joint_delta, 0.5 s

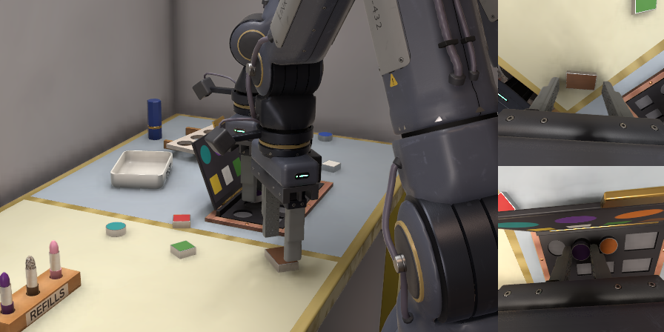R joints -23 37 -13 100 -16 49 14, 468 -131 832, 0 0 -100, 14 -99 0, 27. L joints -51 37 -19 114 -7 42 91, 348 4 835, 0 0 -100, 77 -64 0, 64. Torso joints 420. Camera -68 796 1259, 48 -81 -34, -86 -51 2

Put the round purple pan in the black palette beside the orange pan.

R503500499501500498497497 L499501501500500499500500
